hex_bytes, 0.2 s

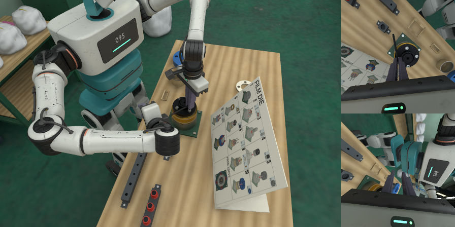R -112 591 474, -36 50 79, -21 -87 45, 26. L 61 658 555, 0 100 1, -53 -1 85, 5. Base. Camera 824, -2 79 61, 100 3 0

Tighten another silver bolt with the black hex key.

800800800800800800CCA7EE812808800800800FFF800800800
